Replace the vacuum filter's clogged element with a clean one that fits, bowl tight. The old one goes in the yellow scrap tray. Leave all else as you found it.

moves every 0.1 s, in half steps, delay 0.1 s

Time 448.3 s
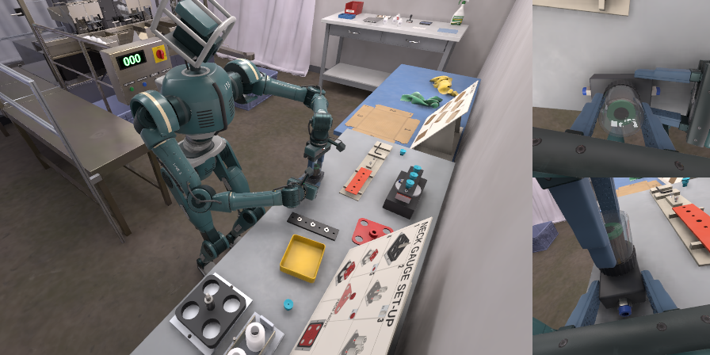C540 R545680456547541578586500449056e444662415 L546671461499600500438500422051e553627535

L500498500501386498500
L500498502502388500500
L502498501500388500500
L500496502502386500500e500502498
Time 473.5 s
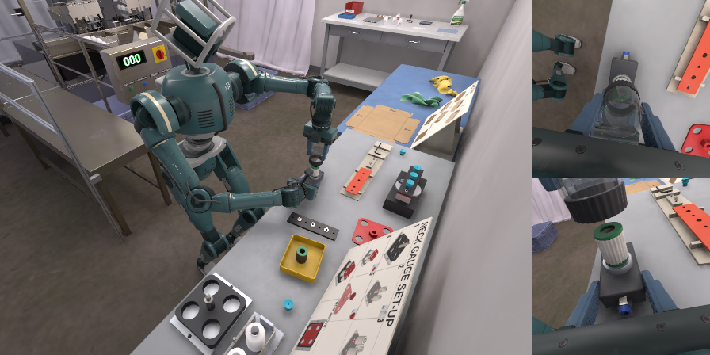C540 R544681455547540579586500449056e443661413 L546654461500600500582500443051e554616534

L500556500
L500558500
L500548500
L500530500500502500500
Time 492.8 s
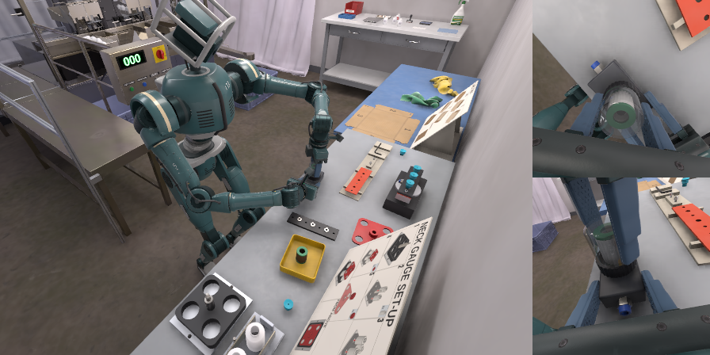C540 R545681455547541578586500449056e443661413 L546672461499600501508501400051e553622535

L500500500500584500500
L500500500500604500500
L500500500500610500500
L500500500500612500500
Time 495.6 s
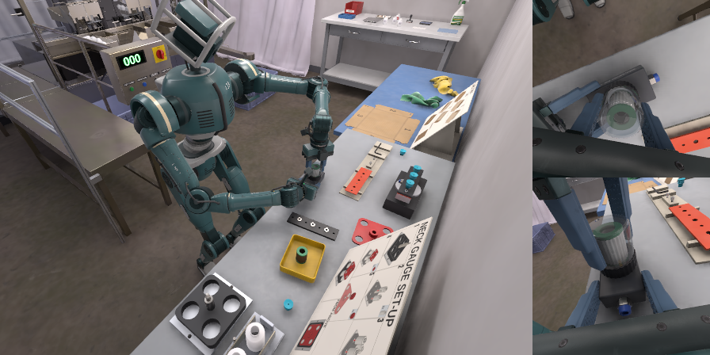C540 R545681455549541577584500446056e442661413 L547672460500600500595500532050e554617536

hold
hold
hold
hold
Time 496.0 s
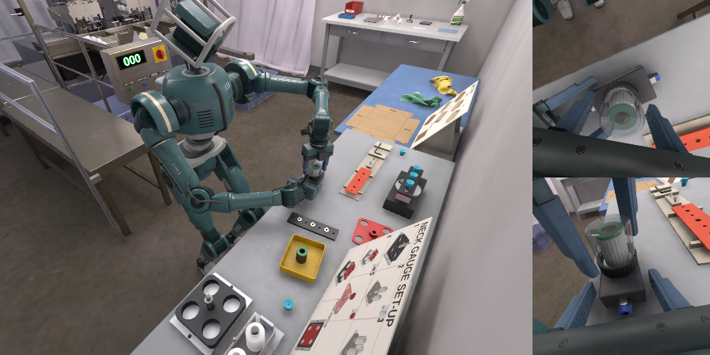C540 R545681455547541578586500448076e443661413 L546672460500600499596500529072e554617536

hold
R500498498 L500498500
R496488493499502502500 L500486500e501484498
R492476485497508503500 L500472500e501478498
R483458475495514505500 L500450502500494498500e501480504
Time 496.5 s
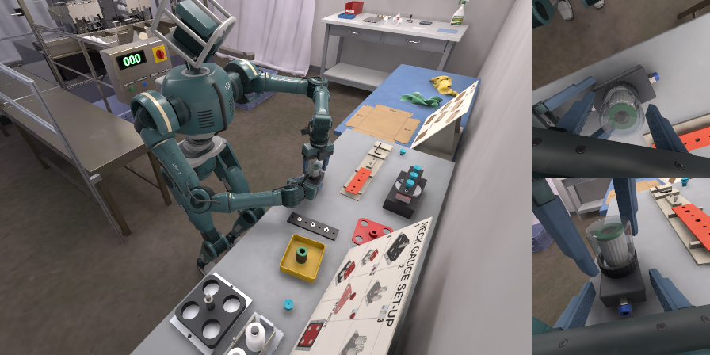C540 R544680455547541578586500448076e443661412 L546671460500600500596501529072e554615536

R476444469491518506500 L501434506495486497500
R466432471491522506500 L504440524485484491500
R457428478492522508500 L509454543475486482500
R454424481492520508500 L515464558465488476500
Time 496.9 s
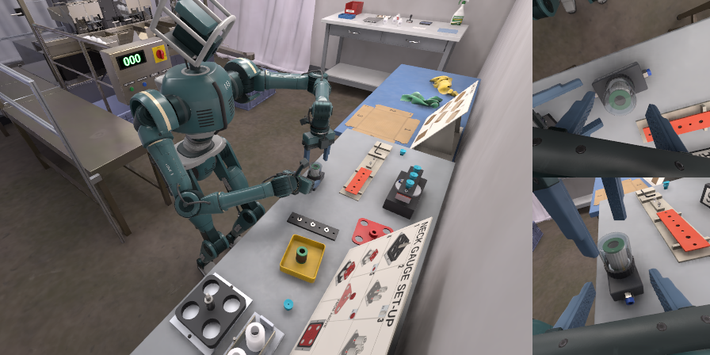C540 R539668449555547569578500437076e435657404 L547660463503600495593499536072e555611540

R456428482491520506500e469476460 L515468566458486473500
R466446486493516506500 L515470568454484474500
R477466491497510503500 L513472567457482478500
R491484496 L509478551466484486500
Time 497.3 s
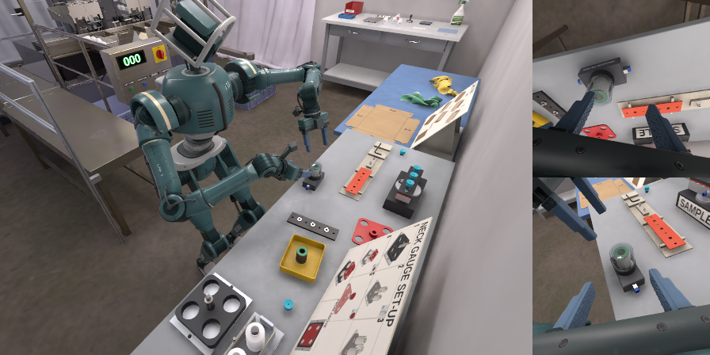C540 R530654445562554557568500427076e429652395 L550652476523592467588495547072e550611568

R498496499 L504484532475488492500
L503492514489494497500
hold
L502502500500498500500
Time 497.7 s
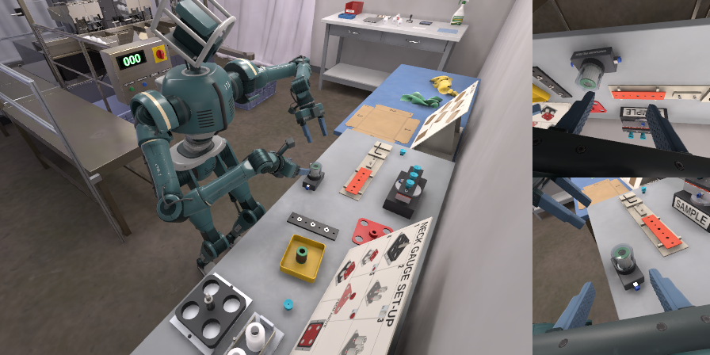C540 R529652445563554556567500426076e428651394 L551648484533582453583498556072e541610584

R500500500
L498500500500500500500
hold
hold
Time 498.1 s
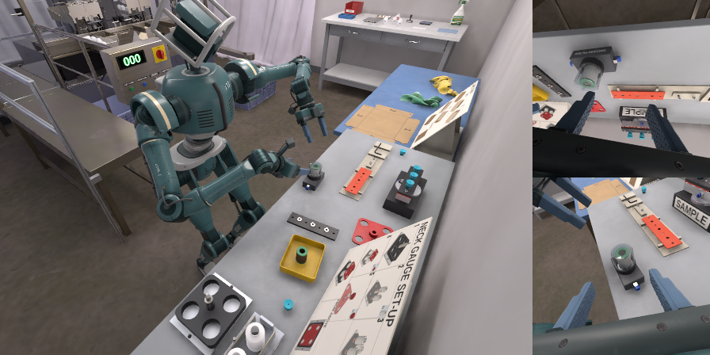C540 R529652445562554556567500426076e428651394 L551648484534582453583498556072e541610584

hold
hold
hold
hold
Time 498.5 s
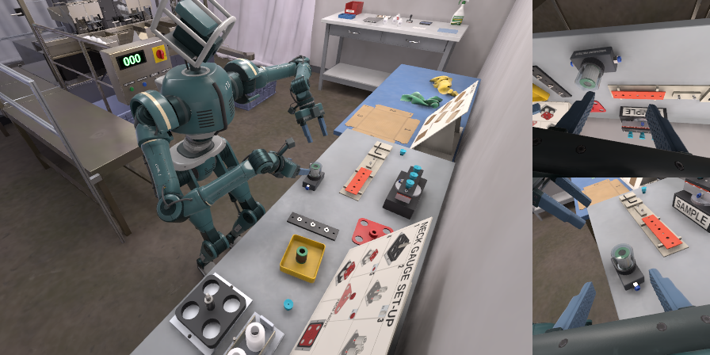C540 R529652445562554556567500426076e428651394 L551648484534582453583498556072e541610584

hold
hold
hold
hold
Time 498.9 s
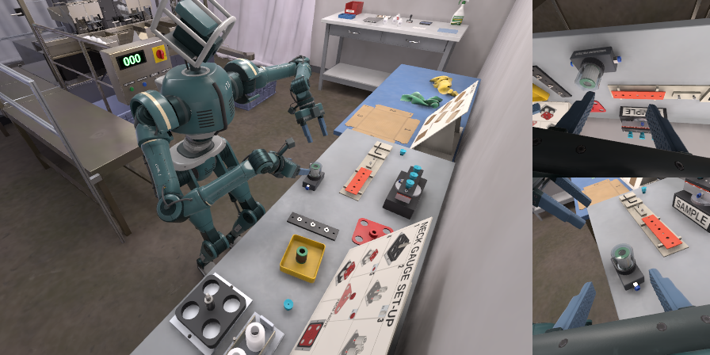C540 R529652445562554556567500426076e428651394 L551648484534582453583498556072e541610584

done
